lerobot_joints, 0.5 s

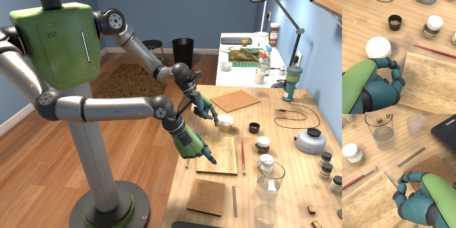R joints 66 -7 -68 47 52 -59 79, 662 180 87, -19 60 -78, 90 -20 -38, 0, tips 33 78 94, 29 110 121, 5 41 64, -10 38 59, -22 37 54. L joints 14 33 -12 113 19 -91 109, 548 301 77, 42 -47 -77, -27 -88 38, 0, tips 33 -78 94, 29 -110 121, 5 -41 64, -10 -38 59, -22 -38 54. Camera 1093 -277 635, -66 52 -54, 64 77 -5
{"right_j1.pos": 66.0, "right_j2.pos": -7.0, "right_j3.pos": -67.7, "right_j4.pos": 46.6, "right_j5.pos": 51.8, "right_j6.pos": -58.7, "right_j7.pos": 79.2, "right_grip.pos": 0, "right_thumb_x.pos": 33.0, "right_thumb_y.pos": 77.7, "right_thumb_z.pos": 94.1, "right_index_x.pos": 29.0, "right_index_y.pos": 109.7, "right_index_z.pos": 121.0, "right_middle_x.pos": 5.2, "right_middle_y.pos": 40.5, "right_middle_z.pos": 64.0, "right_ring_x.pos": -9.9, "right_ring_y.pos": 37.9, "right_ring_z.pos": 58.8, "right_little_x.pos": -22.2, "right_little_y.pos": 37.4, "right_little_z.pos": 54.2, "left_j1.pos": 14.2, "left_j2.pos": 33.3, "left_j3.pos": -11.6, "left_j4.pos": 112.6, "left_j5.pos": 19.0, "left_j6.pos": -90.8, "left_j7.pos": 108.8, "left_grip.pos": 0, "left_thumb_x.pos": 32.9, "left_thumb_y.pos": -77.9, "left_thumb_z.pos": 94.2, "left_index_x.pos": 29.0, "left_index_y.pos": -109.7, "left_index_z.pos": 121.0, "left_middle_x.pos": 5.3, "left_middle_y.pos": -40.6, "left_middle_z.pos": 64.3, "left_ring_x.pos": -10.0, "left_ring_y.pos": -37.6, "left_ring_z.pos": 58.7, "left_little_x.pos": -22.0, "left_little_y.pos": -37.8, "left_little_z.pos": 54.5}

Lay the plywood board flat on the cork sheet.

{"right_j1.pos": 66.2, "right_j2.pos": -7.7, "right_j3.pos": -72.6, "right_j4.pos": 43.0, "right_j5.pos": 55.4, "right_j6.pos": -54.2, "right_j7.pos": 79.0, "right_grip.pos": 0, "right_thumb_x.pos": 33.1, "right_thumb_y.pos": 77.6, "right_thumb_z.pos": 94.1, "right_index_x.pos": 28.7, "right_index_y.pos": 110.0, "right_index_z.pos": 120.8, "right_middle_x.pos": 5.2, "right_middle_y.pos": 40.1, "right_middle_z.pos": 64.7, "right_ring_x.pos": -9.9, "right_ring_y.pos": 38.0, "right_ring_z.pos": 58.8, "right_little_x.pos": -22.0, "right_little_y.pos": 37.5, "right_little_z.pos": 54.0, "left_j1.pos": 12.7, "left_j2.pos": 32.8, "left_j3.pos": -12.1, "left_j4.pos": 111.2, "left_j5.pos": 17.8, "left_j6.pos": -87.9, "left_j7.pos": 108.9, "left_grip.pos": 0, "left_thumb_x.pos": 33.1, "left_thumb_y.pos": -78.1, "left_thumb_z.pos": 94.6, "left_index_x.pos": 28.7, "left_index_y.pos": -110.0, "left_index_z.pos": 120.8, "left_middle_x.pos": 5.4, "left_middle_y.pos": -40.0, "left_middle_z.pos": 64.5, "left_ring_x.pos": -9.4, "left_ring_y.pos": -37.9, "left_ring_z.pos": 58.9, "left_little_x.pos": -21.5, "left_little_y.pos": -37.5, "left_little_z.pos": 54.7}
